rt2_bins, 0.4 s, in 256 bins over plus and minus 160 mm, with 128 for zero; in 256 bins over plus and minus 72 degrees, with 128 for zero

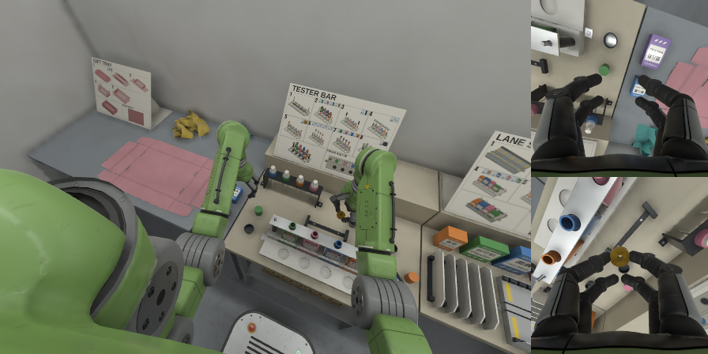R 541 -75 175, 0 0 -100, 74 67 0, 21, tips 18 -18 146, 18 20 147, -18 10 143, -18 -9 143. L 473 285 194, 1 -1 -100, -22 97 -1, 50, tips 19 33 146, 18 -33 146, -18 -33 146, -18 33 146. Base. Camera 102 31 851, 55 24 -80, 40 -92 0

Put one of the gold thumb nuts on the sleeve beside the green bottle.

0 99 208 130 128 128 155 241 128 128 128 128 128 128 128 128 128 128 128 128 129 144 129 128 128 120 155 128 128 128 128 128 128 128 128 128 128 128 128 128 128 128
